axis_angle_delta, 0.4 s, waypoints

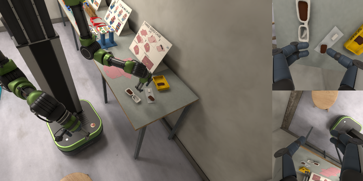R 574 -47 218, 6 9 -99, -82 -56 -10, 67, tips 0 -43 145, 12 42 146, -12 41 146. L 440 474 107, -1 4 -100, -10 99 4, 42, tips 0 30 130, 12 -29 131, -12 -28 131. Base. Camera 961 -68 949, -48 44 -76, 59 80 8

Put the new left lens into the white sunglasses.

right position: 0.0 0.0 0.0; gripper: 6.8; thumb: 0.0 -0.1 0.0; index: 0.0 0.0 0.0; middle: 0.0 0.1 0.0
left position: 5.5 4.4 -4.6; rotation: -0.89 -0.27 0.36 2.7; gripper: 4.2; thumb: 0.0 0.0 0.0; index: 0.0 0.0 0.1; middle: 0.0 0.0 0.0
base: 0.0 0.0 0.0
